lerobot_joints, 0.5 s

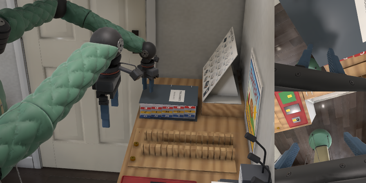R joints 97 48 -82 122 -79 98 -104, 625 -146 488, 0 0 -100, 0 -100 0, 110. L joints 64 85 -87 94 85 -67 62, 616 737 121, 0 1 -100, 79 -62 0, 36. Torso joints 819. Base. Camera 869 -1154 1081, -14 88 -46, 99 15 -2
{"right_j1.pos": 97.2, "right_j2.pos": 47.8, "right_j3.pos": -82.4, "right_j4.pos": 122.3, "right_j5.pos": -79.2, "right_j6.pos": 98.1, "right_j7.pos": -104.4, "right_grip.pos": 100, "left_j1.pos": 63.9, "left_j2.pos": 84.7, "left_j3.pos": -87.1, "left_j4.pos": 94.1, "left_j5.pos": 85.1, "left_j6.pos": -66.7, "left_j7.pos": 62.2, "left_grip.pos": 33, "t1.pos": 818.7, "forward.pos": 0.0, "left.pos": 0.0, "turn_left.pos": 0.0}

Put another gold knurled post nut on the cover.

{"right_j1.pos": 97.2, "right_j2.pos": 47.7, "right_j3.pos": -82.4, "right_j4.pos": 122.3, "right_j5.pos": -79.2, "right_j6.pos": 98.2, "right_j7.pos": -104.3, "right_grip.pos": 100, "left_j1.pos": 65.7, "left_j2.pos": 80.3, "left_j3.pos": -89.5, "left_j4.pos": 108.7, "left_j5.pos": 77.7, "left_j6.pos": -68.8, "left_j7.pos": 91.3, "left_grip.pos": 33, "t1.pos": 818.1, "forward.pos": 0.0, "left.pos": 0.0, "turn_left.pos": 0.0}
